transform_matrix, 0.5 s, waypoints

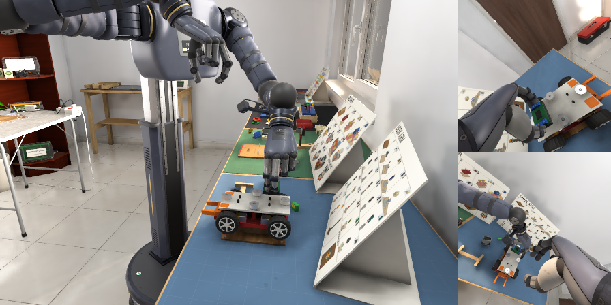R 430 -202 1142, 0 0 -100, 86 50 0, 37, tips 15 21 124, 24 73 125, 6 73 125, -10 40 66, -22 39 60. L 565 -119 892, 1 0 -100, -57 82 0, 45, tips 15 -15 124, 23 -75 125, 6 -75 125, -10 -43 56, -22 -41 51. Base. Camera 996 -687 1216, -68 66 -33, 70 72 0
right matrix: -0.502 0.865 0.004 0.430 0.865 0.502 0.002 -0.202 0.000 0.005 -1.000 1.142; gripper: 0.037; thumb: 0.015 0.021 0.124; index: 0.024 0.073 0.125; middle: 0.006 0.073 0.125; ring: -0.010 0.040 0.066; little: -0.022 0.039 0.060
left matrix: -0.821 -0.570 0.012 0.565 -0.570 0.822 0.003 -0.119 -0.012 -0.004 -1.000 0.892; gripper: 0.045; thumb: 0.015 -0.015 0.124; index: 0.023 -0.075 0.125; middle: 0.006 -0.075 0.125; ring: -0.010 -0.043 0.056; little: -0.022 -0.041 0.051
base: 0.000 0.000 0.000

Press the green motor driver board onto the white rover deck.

right matrix: -0.503 0.864 0.004 0.430 0.864 0.503 0.002 -0.201 0.000 0.005 -1.000 1.142; thumb: 0.015 0.021 0.125; index: 0.024 0.074 0.125; little: -0.021 0.039 0.060
left matrix: -0.820 -0.572 0.016 0.569 -0.572 0.820 -0.006 -0.127 -0.010 -0.014 -1.000 0.874; gripper: 0.030; thumb: 0.016 -0.034 0.121; index: 0.023 -0.065 0.124; middle: 0.006 -0.065 0.123; little: -0.021 -0.041 0.052
